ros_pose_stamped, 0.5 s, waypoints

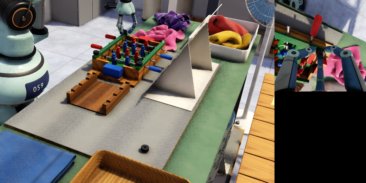R 195 491 106, 1 0 -100, 13 99 0, 32, tips 0 -24 146, 21 13 147, -21 12 147. Base. Camera 885 -962 726, -32 79 -52, 91 41 6
pose: {position: {x: 0.1953, y: 0.4909, z: 0.1060}, orientation: {x: 0.064, y: 0.998, z: 0.000, w: 0.004}}
gripper: {position: 0.0325}
thumb: {thumb_x: 0.0000, thumb_y: -0.0238, thumb_z: 0.1462}
index: {index_x: 0.0211, index_y: 0.0125, index_z: 0.1466}
middle: {middle_x: -0.0210, middle_y: 0.0123, middle_z: 0.1466}
base: {forward: 0.0000, left: 0.0000, turn_left: 0.000}

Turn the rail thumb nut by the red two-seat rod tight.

pose: {position: {x: 0.1943, y: 0.4914, z: 0.1060}, orientation: {x: -0.487, y: 0.874, z: -0.002, w: 0.003}}
gripper: {position: 0.0330}
thumb: {thumb_x: 0.0000, thumb_y: -0.0235, thumb_z: 0.1462}
index: {index_x: 0.0208, index_y: 0.0123, index_z: 0.1466}
middle: {middle_x: -0.0217, middle_y: 0.0122, middle_z: 0.1466}
base: {forward: -0.0001, left: 0.0000, turn_left: 0.000}
